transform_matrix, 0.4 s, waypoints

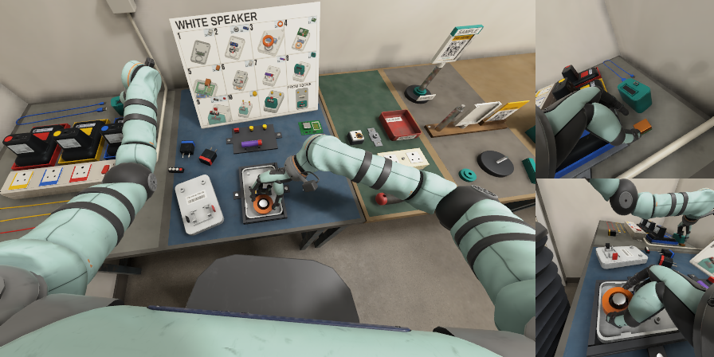R 330 35 30, -55 19 -82, 31 95 1, 30, tips 12 10 104, 13 68 105, 6 38 53. L 649 477 48, 45 9 -89, 20 -98 0, 18, tips 13 -18 104, 13 -61 105, 5 -37 62. Base. Head 4 54. Camera 134 6 540, 47 4 -88, 7 -100 -1
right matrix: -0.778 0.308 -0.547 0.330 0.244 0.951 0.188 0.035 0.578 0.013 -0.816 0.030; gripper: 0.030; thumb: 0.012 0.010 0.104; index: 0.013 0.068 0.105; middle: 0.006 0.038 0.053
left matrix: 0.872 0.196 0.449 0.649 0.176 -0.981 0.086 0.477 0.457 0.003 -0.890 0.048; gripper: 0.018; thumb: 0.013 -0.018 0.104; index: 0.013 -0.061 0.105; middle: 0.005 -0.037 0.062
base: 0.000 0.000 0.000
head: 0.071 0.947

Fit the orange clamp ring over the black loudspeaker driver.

right matrix: -0.778 0.308 -0.547 0.330 0.244 0.951 0.188 0.035 0.578 0.012 -0.816 0.024; gripper: 0.015; thumb: 0.013 0.021 0.103; index: 0.014 0.057 0.104
left matrix: 0.872 0.196 0.449 0.649 0.175 -0.981 0.087 0.477 0.457 0.003 -0.890 0.048; index: 0.013 -0.060 0.105; middle: 0.005 -0.037 0.063
